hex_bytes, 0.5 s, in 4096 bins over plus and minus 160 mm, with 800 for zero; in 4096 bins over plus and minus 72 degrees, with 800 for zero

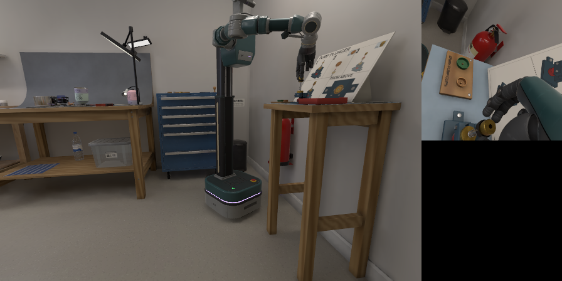R 439 -106 980, 0 100 0, 30 0 95, 26, tips 15 27 124, 24 67 125, 6 67 125, -10 40 66, -21 39 59. Base. Camera 884, 0 20 98, 100 2 0

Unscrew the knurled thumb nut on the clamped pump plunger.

8058267F580C804DD8B9E800800800800800800800800800800800800800800800800800800
